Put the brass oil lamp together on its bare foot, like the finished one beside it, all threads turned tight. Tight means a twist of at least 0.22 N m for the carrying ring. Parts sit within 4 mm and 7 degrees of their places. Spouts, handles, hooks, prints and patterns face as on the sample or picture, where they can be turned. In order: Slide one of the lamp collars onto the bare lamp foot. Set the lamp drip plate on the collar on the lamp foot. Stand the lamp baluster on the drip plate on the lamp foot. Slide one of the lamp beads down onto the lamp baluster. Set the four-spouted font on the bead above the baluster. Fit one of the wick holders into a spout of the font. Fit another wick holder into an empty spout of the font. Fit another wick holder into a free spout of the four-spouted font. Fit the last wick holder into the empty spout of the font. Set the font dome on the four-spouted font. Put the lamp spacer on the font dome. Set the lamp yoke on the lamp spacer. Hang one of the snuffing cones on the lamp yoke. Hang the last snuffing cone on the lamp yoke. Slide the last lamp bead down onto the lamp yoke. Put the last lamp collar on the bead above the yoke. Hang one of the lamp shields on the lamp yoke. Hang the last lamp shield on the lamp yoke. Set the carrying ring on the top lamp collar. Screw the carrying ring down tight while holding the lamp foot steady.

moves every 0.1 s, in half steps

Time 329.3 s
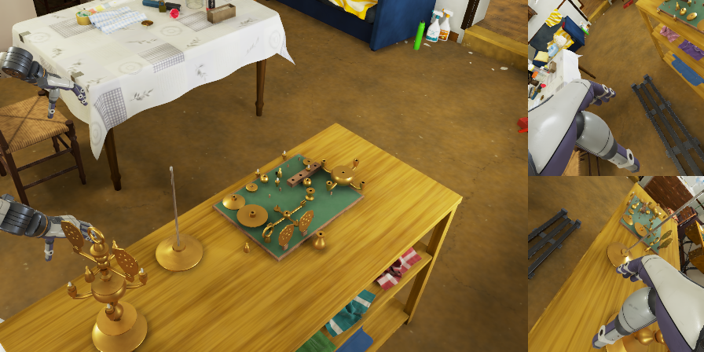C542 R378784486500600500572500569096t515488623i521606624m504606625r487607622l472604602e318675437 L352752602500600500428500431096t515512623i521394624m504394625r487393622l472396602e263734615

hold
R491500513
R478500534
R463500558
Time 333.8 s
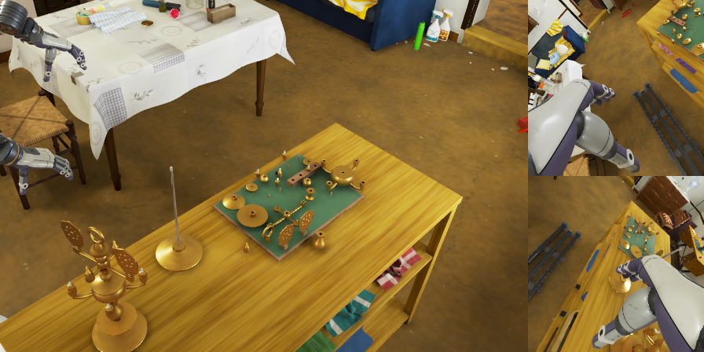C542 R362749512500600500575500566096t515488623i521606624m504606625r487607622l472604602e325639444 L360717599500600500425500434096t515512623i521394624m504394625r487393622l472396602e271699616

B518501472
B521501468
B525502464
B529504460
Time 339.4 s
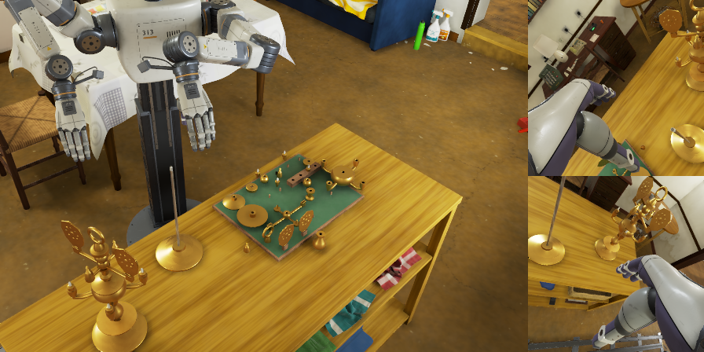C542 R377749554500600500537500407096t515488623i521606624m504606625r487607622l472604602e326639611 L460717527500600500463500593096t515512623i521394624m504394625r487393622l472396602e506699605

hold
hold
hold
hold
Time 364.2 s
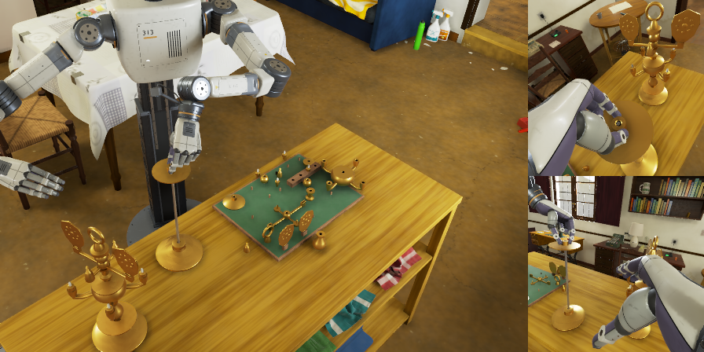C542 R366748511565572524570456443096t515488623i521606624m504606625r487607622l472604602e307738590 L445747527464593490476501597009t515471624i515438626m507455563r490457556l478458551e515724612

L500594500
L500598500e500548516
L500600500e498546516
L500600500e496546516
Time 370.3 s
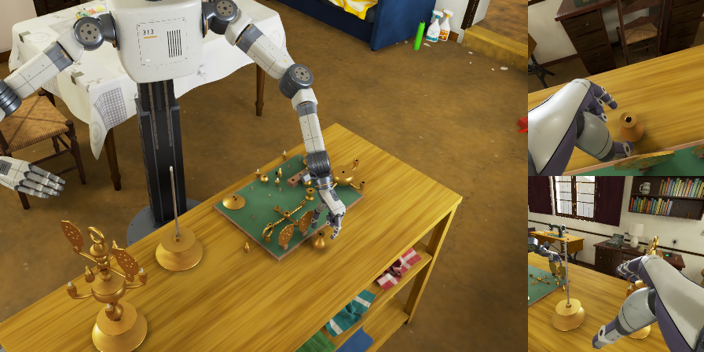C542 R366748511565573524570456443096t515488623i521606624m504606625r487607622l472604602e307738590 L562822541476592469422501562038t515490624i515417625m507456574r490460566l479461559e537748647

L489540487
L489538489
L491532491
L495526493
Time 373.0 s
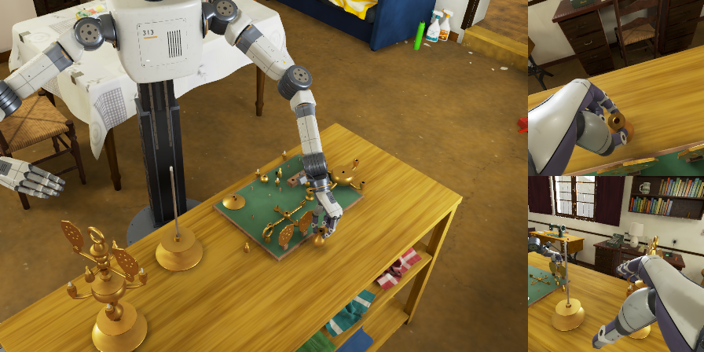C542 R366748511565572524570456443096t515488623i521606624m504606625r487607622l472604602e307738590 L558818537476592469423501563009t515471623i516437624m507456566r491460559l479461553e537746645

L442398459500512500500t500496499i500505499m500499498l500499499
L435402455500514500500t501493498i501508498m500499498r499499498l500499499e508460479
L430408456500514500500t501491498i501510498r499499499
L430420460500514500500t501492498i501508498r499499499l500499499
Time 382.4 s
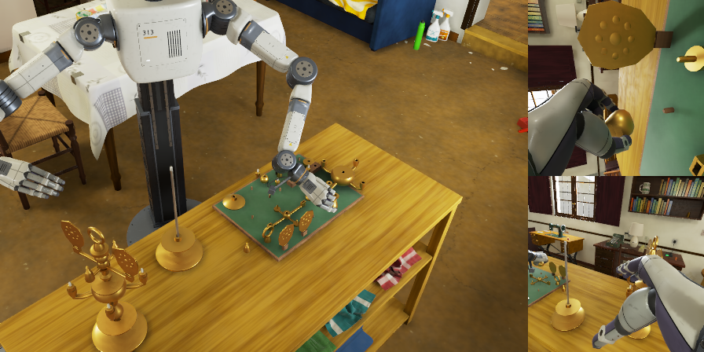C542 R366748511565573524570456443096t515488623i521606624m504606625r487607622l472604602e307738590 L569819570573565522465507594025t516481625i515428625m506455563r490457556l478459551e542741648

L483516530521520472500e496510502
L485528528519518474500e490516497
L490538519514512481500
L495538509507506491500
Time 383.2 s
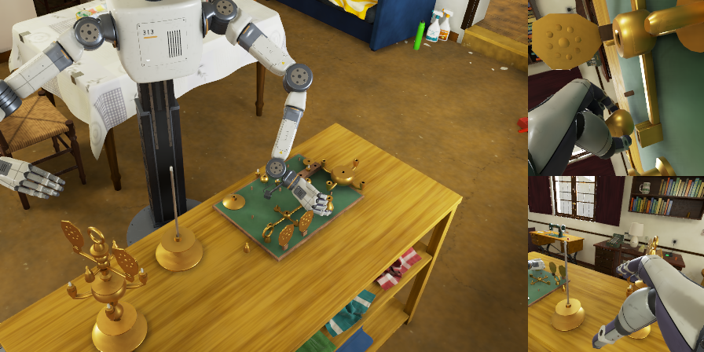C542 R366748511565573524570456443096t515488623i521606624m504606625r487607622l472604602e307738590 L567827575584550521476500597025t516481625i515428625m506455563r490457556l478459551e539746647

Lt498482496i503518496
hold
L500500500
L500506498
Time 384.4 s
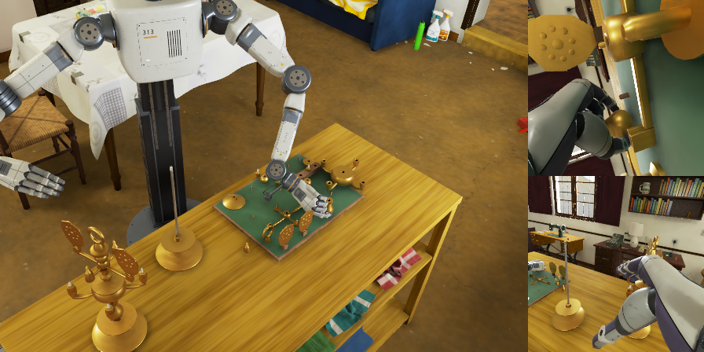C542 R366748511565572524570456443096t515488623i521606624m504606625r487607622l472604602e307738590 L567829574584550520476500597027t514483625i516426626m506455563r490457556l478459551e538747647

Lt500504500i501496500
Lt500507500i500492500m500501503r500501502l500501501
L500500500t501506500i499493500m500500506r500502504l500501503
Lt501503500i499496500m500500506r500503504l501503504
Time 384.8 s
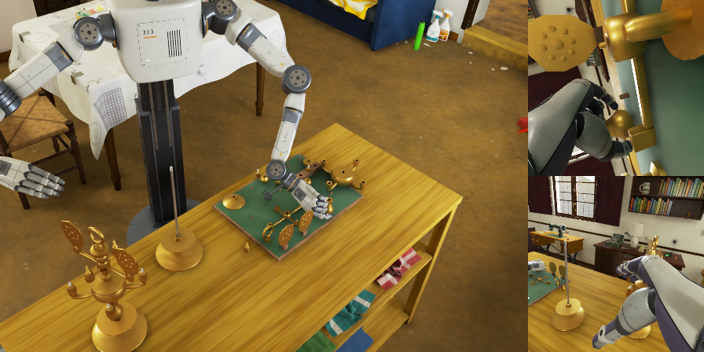C542 R366748511565572524570456443096t515488623i521606624m504606625r487607622l472604602e307738590 L567829574584550520476500597037t514489625i516419626m506455567r490459559l478460553e538747647

Lt501500500m500500506r500501505l501501505
L490492499i499500500m500501505r500500504
L475480493t500499500m500501504r500500504l500500502
L455464489r500500502l500500502
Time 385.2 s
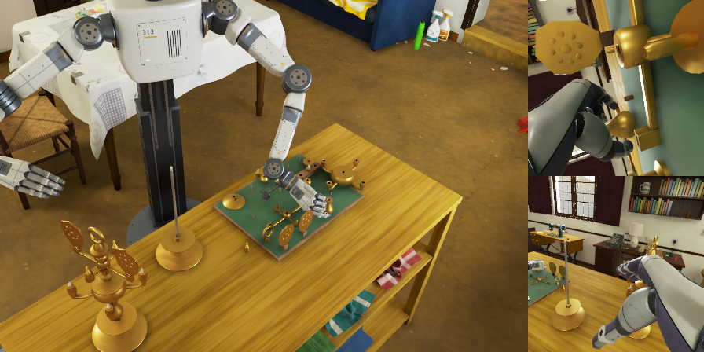C542 R366748511565572524570456443096t515488623i521606624m504606625r487607622l472604602e307738590 L564827573584550520476500597036t515488625i515418626m506456574r490460564l478461557e538746647

L437450485498500500500r500500502
L443450486495496506500l501500502e507480491
L463462492488490517500e512480499
L490478499483486524500
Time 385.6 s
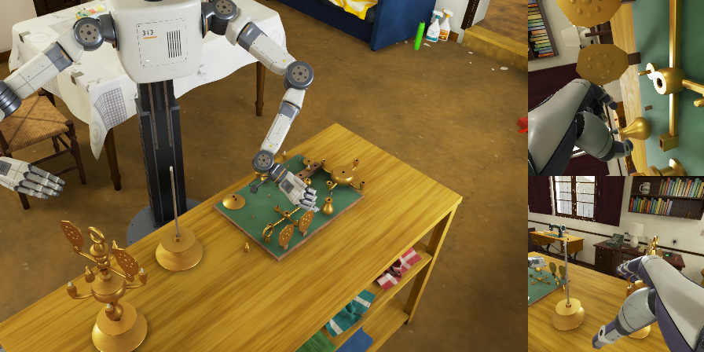C542 R366748511565572524570456443096t515488623i521606624m504606625r487607622l472604602e307738590 L554818571579557521472504596036t515488625i515418626m506456574r490459566l479461559e540743646

L508488505479484528500
L519496508479484530500
L521498508479484530500
L519498506479484530500
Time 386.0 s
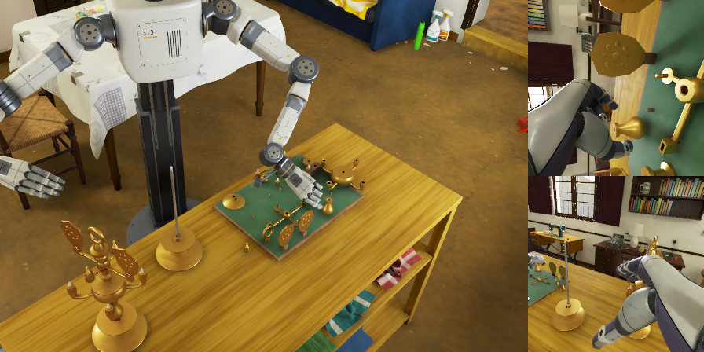C542 R366748511565572524570456443096t515488623i521606624m504606625r487607622l472604602e307738590 L557818573564575519460511591036t515488625i515418626m506456574r490459566l479461559e544741652

L519498506479484530500
L519498506479484530500
L519498508479484528500
L519498508479486528500e517484532
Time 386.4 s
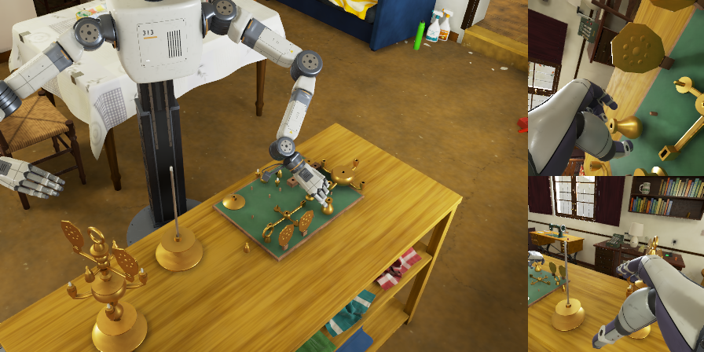C542 R366748511565572524570456443096t515488623i521606624m504606625r487607622l472604602e307738590 L560818574546588513448515584036t515488625i515418626m506456574r490459566l479461559e547740658

L521500510479486528500
L521498508479484530500
L521500510481484530500
L521500508479484530500
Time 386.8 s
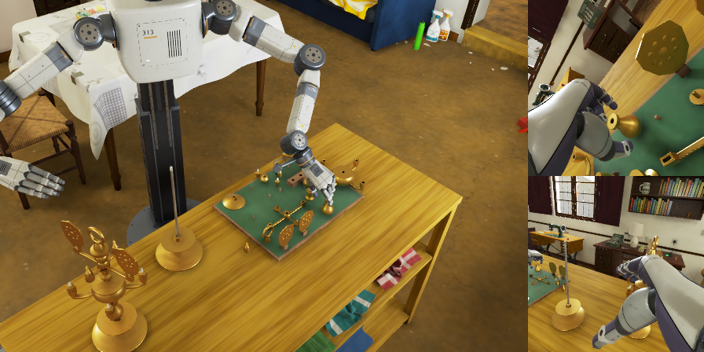C542 R366748511565572524570456443096t515488623i521606624m504606625r487607622l472604602e307738590 L564818575526596503437514576036t515488625i515418626m506456574r490459566l479461559e550737665

L521502510479484530500
L521500508479484530500
L521500510481484528500
L519502510479486528500
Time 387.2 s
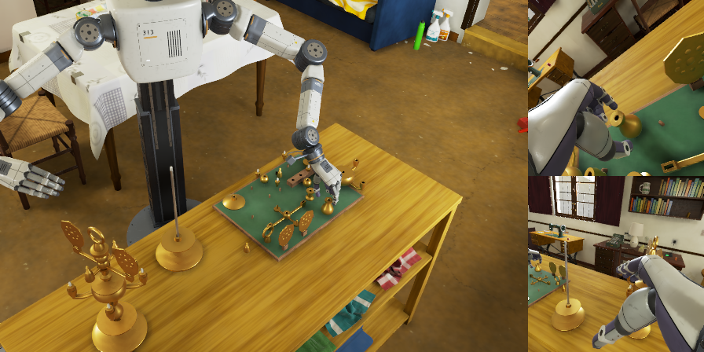C542 R366748511565572524570456443096t515488623i521606624m504606625r487607622l472604602e307738590 L567818576507599491426511566036t515488625i515418626m506456574r490459566l479461559e551736671

L519502510479484528500
L521502510479484530500
L519502510479484530500
L519504510481486528500
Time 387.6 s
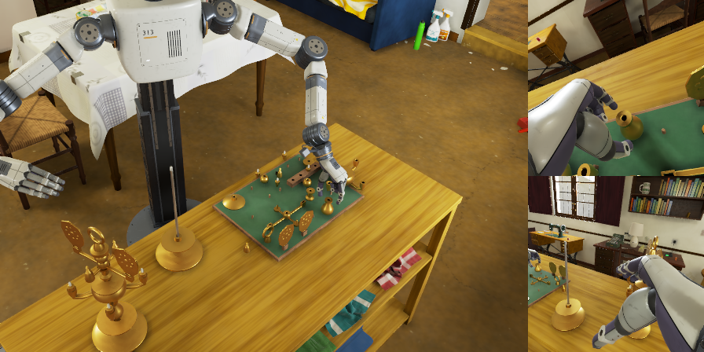C542 R366748511565572524570456443096t515488623i521606624m504606625r487607622l472604602e307738590 L570819578489596476418504556036t515488625i515418626m506456574r490459566l479461559e552736677

L517502510483488524500
L511500505486490517500
L506500503
hold
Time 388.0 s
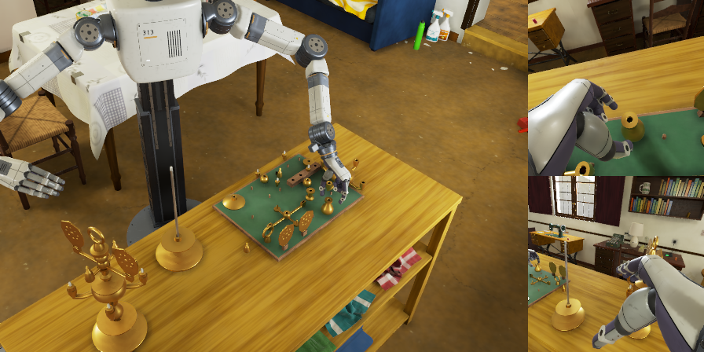C542 R366748511565572524570456443096t515488623i521606624m504606625r487607622l472604602e307738590 L572819579481593468414500552036t515488625i515418626m506456574r490459566l479461559e552736680

L500500500500500500500
hold
L500502500e503494494
L494516495
L491530491
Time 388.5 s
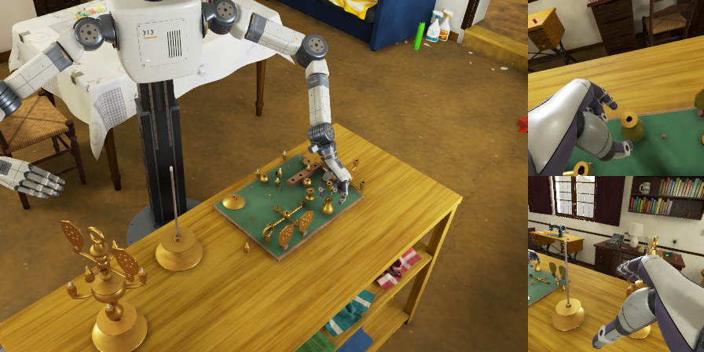C542 R366748511565572524570456443096t515488623i521606624m504606625r487607622l472604602e307738590 L571821578481593468414500552036t515488625i515418626m506456574r490459566l479461559e552735679

L487540487
L490538485
L491534489
L493526491
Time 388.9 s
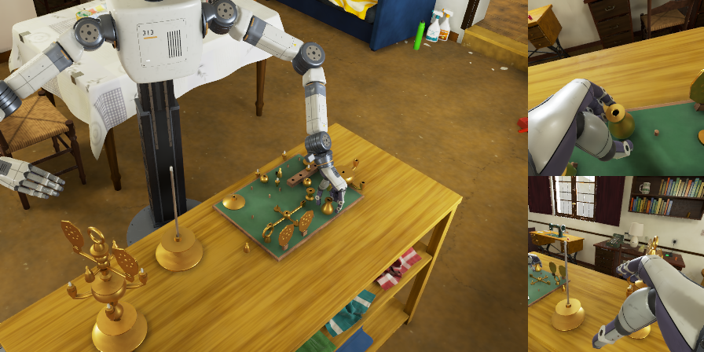C542 R366748511565572524570456443096t515488623i521606624m504606625r487607622l472604602e307738590 L569828576481593468414500552036t515488625i515418626m506456574r490459566l479461559e550741675

L496514496500500500500
hold
hold
Lt500495500i500505500
hold
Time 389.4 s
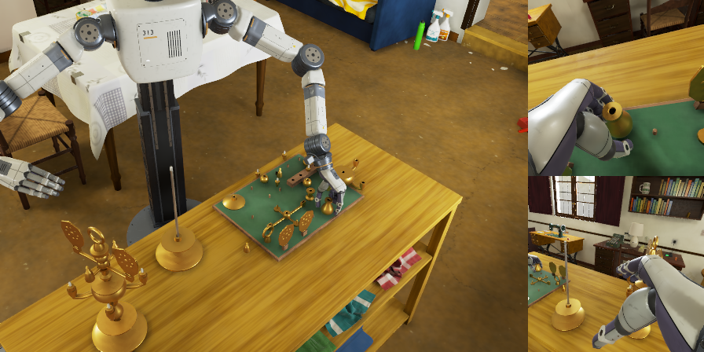C542 R366748511565572524570456443096t515488623i521606624m504606625r487607622l472604602e307738590 L569829575481593468414500552032t515486625i515421626m506456574r490459566l479461559e549742674

Li500505500
Lt500496500i500506500
Lt500496500i500506500
Lt500496500i500501500
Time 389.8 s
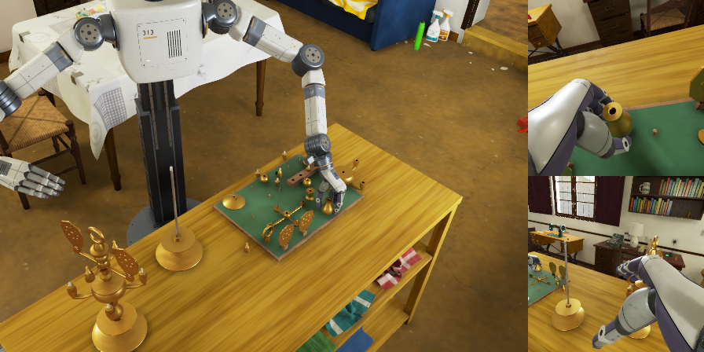C542 R366748511565572524570456443096t515488623i521606624m504606625r487607622l472604602e307738590 L569829575481593468414500552026t515482624i515425626m506456574r490459566l479461559e549742674

Lt500500499i500503500
Lt500494499i501509498m500500499r500500499l500500499
Lt501487498i502516497m500500497r500500497l500500498
Lt501483497i502520495m500500497l501500497
L500498500t501483497i502518496m500500497r500500497
L500482500t501482497i502519496m500500497r500500497l501499497
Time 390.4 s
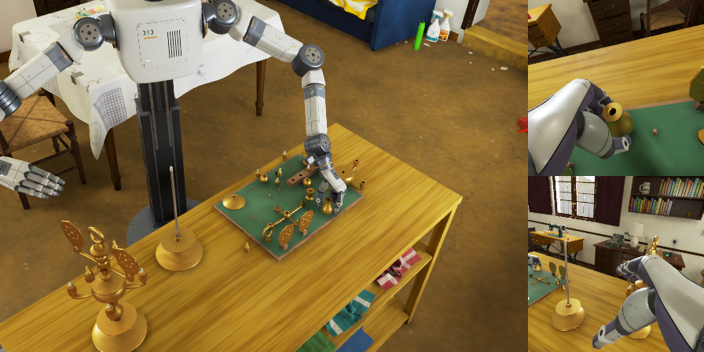C542 R366748511565572524570456443096t515488623i521606624m504606625r487607622l472604602e307738590 L569829575480593468414500552024t515481624i515427625m506456570r490460562l479461556e549742674

L500462500m500500497
L496432498t502482496i502518496m500500497r500500497l500500498
L485410494500502500500m500500497l500500498
L460404483500508500500m500500497r500499497l500500498
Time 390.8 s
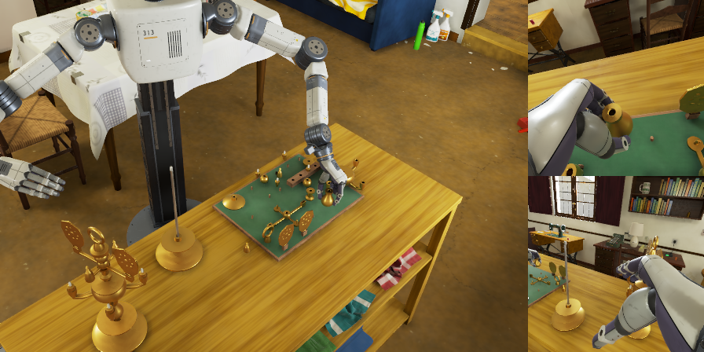C542 R366748511565572524570456443096t515488623i521606624m504606625r487607622l472604602e307738590 L567816574480593468415500552024t514481624i515427626m506456566r490460559l479460553e552737677

L434414475500512500500e512464501
L415426466500514500500m500499498r500499498l500499499
L413430464500516500500
L409432464500516502500
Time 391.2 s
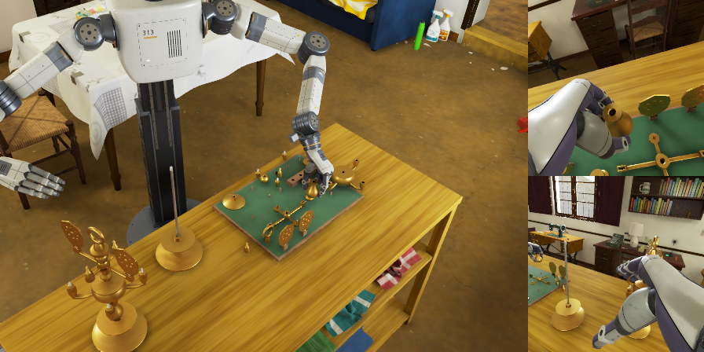C542 R366748511565572524570456443096t515488623i521606624m504606625r487607622l472604602e307738590 L551801568477593470421500561024t515481624i515427626m506455564r490459557l478459552e553732677

L411430466500516500500m500499499r499499499l500499499
L409430466500516500500
L409432466500516500500e498488462
L407432464500516502500e497486455
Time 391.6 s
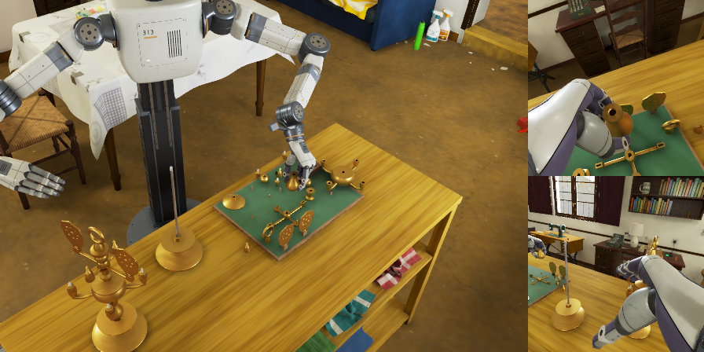C542 R366748511565573524570456443096t515488623i521606624m504606625r487607622l472604602e307738590 L533788561474593473427500569025t515481624i515427626m506454563r490458556l478458551e553730671

L409432464500516500500e493490451
L411434466500516500500e491492451
L409430466500516500500e488490444
L409432466500516502500e485490440
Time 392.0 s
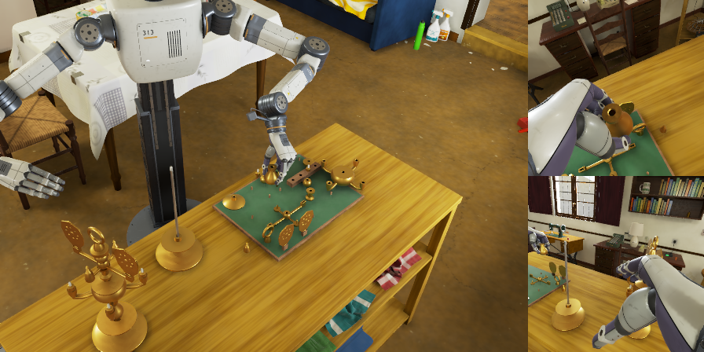C542 R366748511565573524570456443096t515488623i521606624m504606625r487607622l472604602e307738590 L515775554472593476435500576025t515481624i515427626m506454563r490458556l478458551e552728661

L409430464500514500500e481486434
L409432464500514500500e477484431
L409430464500516500500e474478429
L411432466500516502500e469480430
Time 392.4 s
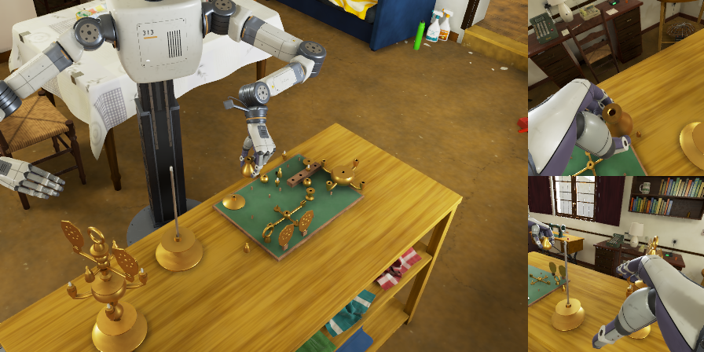C542 R366748511565573524570456443096t515488623i521606624m504606625r487607622l472604602e307738590 L497762547469593479444500583025t515481624i515427626m506454563r490458556l478458551e547725647

L411432466500516500500e467474430
L409432466500516500500e462476429
L411432466500516500500e456474429
L409432466498514502500e453472432
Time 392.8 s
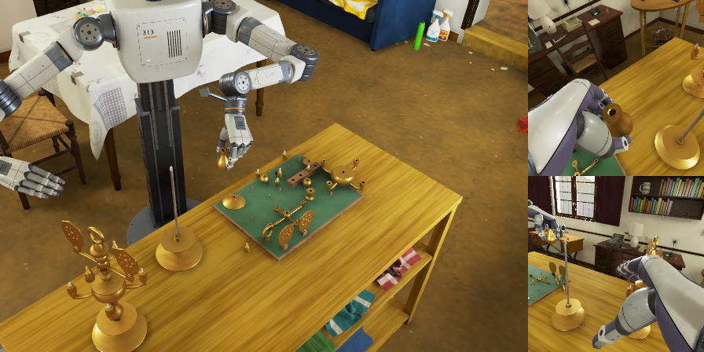C542 R366748511565573524570456443096t515488623i521606624m504606625r487607622l472604602e307738590 L479749540467593483453499588025t515481624i515427626m506454563r490458556l478458551e540720633

L409432466498514500500e449464432
L407436464500514500500e441464431
L405446463500514500500e437466435
L403462463500510502500e430476438
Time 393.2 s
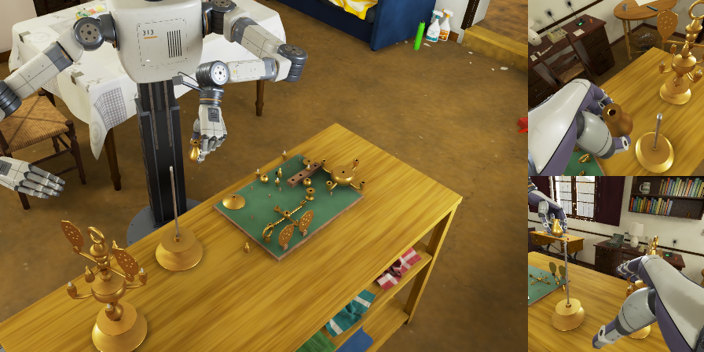C542 R366748511565573524570456443096t515488623i521606624m504606625r487607622l472604602e307738590 L460737532465593486461500592025t515481624i515427626m506454563r490458556l478458551e528714619

L405482465498508500500e432486446
L423496471e440492457
L448504480
L475502491
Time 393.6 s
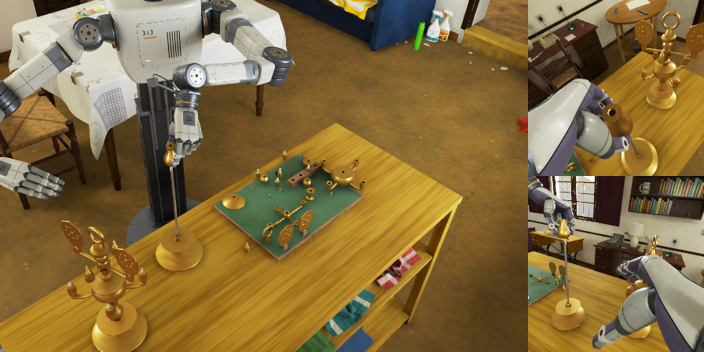C542 R366748511565572524570456443096t515488623i521606624m504606625r487607622l472604602e307738590 L446737527465593486464500593025t515481624i515427626m506454563r490458556l478458551e517712610

hold
L502498502
hold
hold
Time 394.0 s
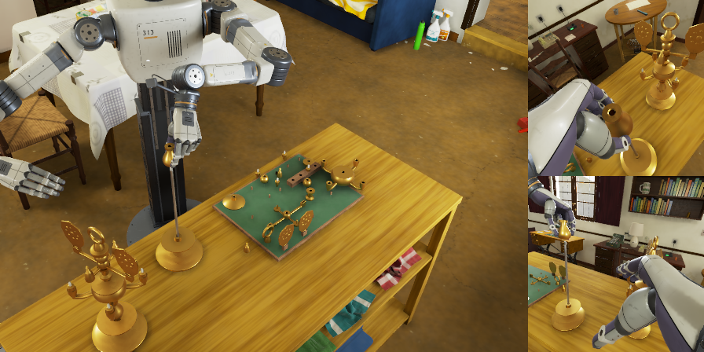C542 R366748511565573524570456443096t515488623i521606624m504606625r487607622l472604602e307738590 L446737527465593486464500593025t515481624i515427626m506454563r490458556l478458551e516712610

L500502500504500498500
L500508500506500497500
L500514500
L500516500
